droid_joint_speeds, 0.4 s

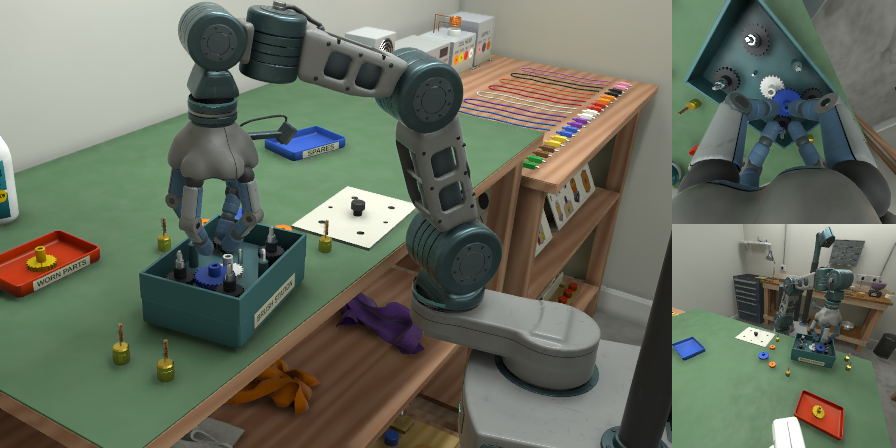R joints 6 -43 11 69 2 99 -47, 519 200 1175, 0 1 -100, 13 99 1, 24, tips 0 -22 157, 21 0 157, 0 22 157, -21 0 157. Torso joints 594. Base. Camera 151 1064 1653, 21 -87 -44, -97 -26 5

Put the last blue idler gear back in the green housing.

[0.25, 0.14, -0.08, -0.08, -0.01, 0.15, -0.37, 0.84, 0.000, 0.000, 0.000, 0.000, 0.000, 0.000, 0.000, 0.000, 0.000, 0.000, 0.000, 0.000, 0.000, 0.000, 0.000, 0.000]
